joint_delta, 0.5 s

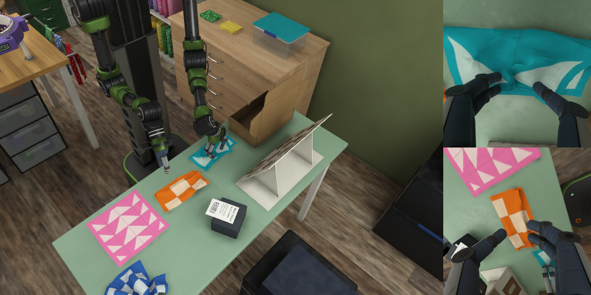R joints 5 -8 118 -13 -62 -164, 499 -284 161, 16 -6 -99, -93 34 -17, 32, tips 0 -25 146, 12 24 147, -12 24 147. L joints -34 22 60 -33 -105 -57, 502 1 24, 0 0 -100, -1 100 0, 49, tips 0 34 146, 12 -32 147, -12 -33 147. Torso joints 723. Base. Camera 1194 -672 1204, -45 46 -77, 70 72 2

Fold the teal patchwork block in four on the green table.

R500500500500500500499t500501500i500499500m500500500 L499503488498508505501t500500500i500500500m500500500 B500500500
